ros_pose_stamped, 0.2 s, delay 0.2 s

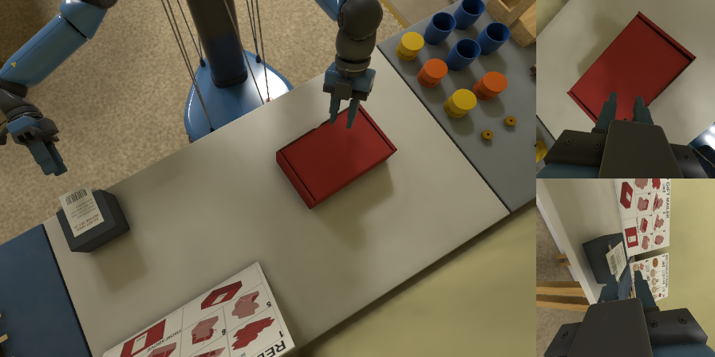R 434 -500 120, 95 19 -26, 25 6 97, 30. L 547 183 142, 45 -15 -88, -65 -73 -21, 30. Base. Camera 805 -67 804, -26 6 -96, 32 95 -3
right_pose: {position: {x: 0.4340, y: -0.4997, z: 0.1204}, orientation: {x: 0.499, y: 0.615, z: 0.472, w: 0.387}}
right_gripper: {position: 0.0298}
left_pose: {position: {x: 0.5472, y: 0.1825, z: 0.1418}, orientation: {x: -0.897, y: 0.367, z: -0.246, w: 0.018}}
left_gripper: {position: 0.0300}
base: {forward: 0.0000, left: 0.0000, turn_left: 0.000}

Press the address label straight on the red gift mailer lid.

right_pose: {position: {x: 0.4519, y: -0.4970, z: 0.0852}, orientation: {x: 0.457, y: 0.567, z: 0.533, w: 0.430}}
left_pose: {position: {x: 0.5472, y: 0.1826, z: 0.1418}, orientation: {x: -0.897, y: 0.367, z: -0.246, w: 0.018}}
base: {forward: -0.0001, left: -0.0001, turn_left: 0.000}
